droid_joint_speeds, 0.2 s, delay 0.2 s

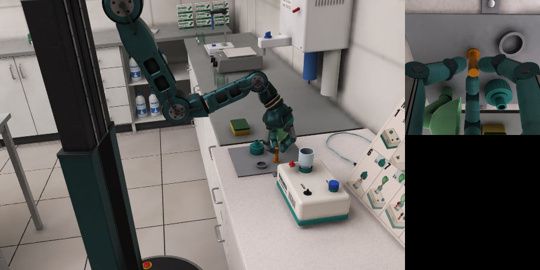R joints -12 13 97 -19 -74 -152, 509 58 58, 0 0 -100, -96 29 0, 17, tips 0 -18 151, 15 9 150, -14 8 150. Torso joints 834. Base. Camera 418 -1030 682, -13 88 -46, 99 11 -7

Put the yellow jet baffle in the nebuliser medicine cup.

[0.00, 0.00, 0.00, 0.00, 0.00, 0.00, 0.85, 0.000, 0.025, 0.000, -0.024, -0.010, -0.001, 0.022, -0.019, -0.001, 0.000, 0.000, 0.000, 0.00]
